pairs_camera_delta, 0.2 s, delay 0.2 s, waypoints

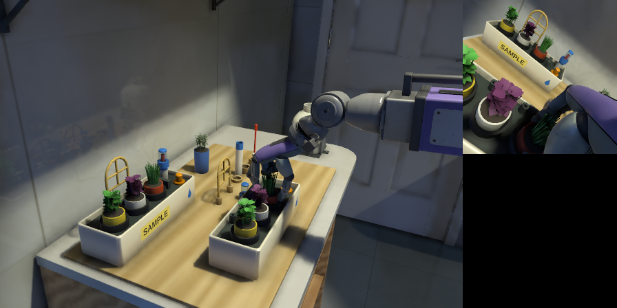R 78 83 849, -4 93 36, -91 -19 37, 38, tips 16 16 122, 24 69 124, 7 69 123, -8 28 64, -17 31 56. Camera 519, 3 -91 -41

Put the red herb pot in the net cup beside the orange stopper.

position x=+1 y=+0 z=+0 rotation rx=+0.0 ry=+0.0 rz=+0.0 grip=+7 thumb thumb_x=+0 thumb_y=-4 thumb_z=+0 index index_x=+0 index_y=+6 index_z=+0 middle middle_x=+0 middle_y=+5 middle_z=+0 ring ring_x=+0 ring_y=+0 ring_z=+0 little little_x=+1 little_y=+0 little_z=+0
